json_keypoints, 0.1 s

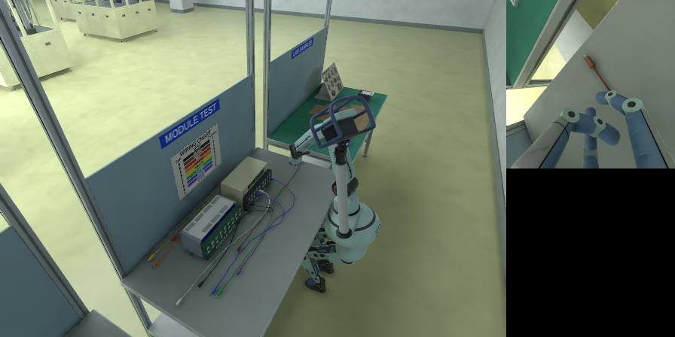R 365 -210 66, 17 -54 -82, -25 78 -57, 26, tips 0 29 102, 15 8 147, -15 8 147. Base. Camera -255 1433 1350, 41 -68 -61, -86 -50 -1
{"arm": {"points": [344.5, -144.5, 164.1, 371.1, -227.8, 78.8, 359.6, -191.7, 52.4], "thumb": [0.0, 28.5, 102.4], "index": [15.2, 8.4, 146.6], "middle": [-15.2, 8.4, 146.5]}, "base": [0.0, 0.0, 0.000]}

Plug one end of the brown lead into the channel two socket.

{"arm": {"points": [348.2, -168.8, 158.5, 360.1, -257.7, 75.4, 355.0, -220.9, 48.1], "thumb": [0.0, 28.6, 102.4], "index": [15.0, 8.4, 146.7], "middle": [-14.9, 8.3, 147.0]}}
